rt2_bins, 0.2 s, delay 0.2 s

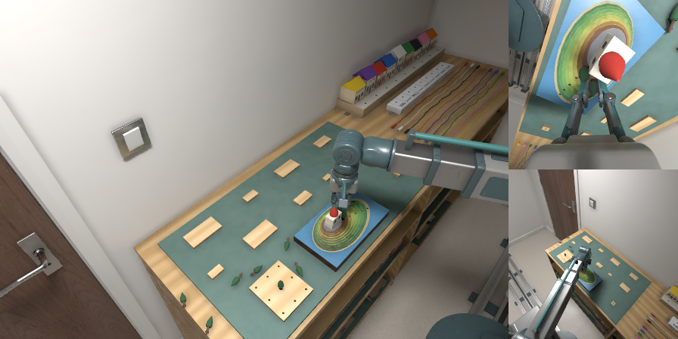R 575 251 932, -1 0 -100, 81 59 -1, 14. Base. Camera 247 843 1696, 56 -48 -68, -69 -72 -7

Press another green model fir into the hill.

0 128 128 128 128 128 128 178 128 128 128
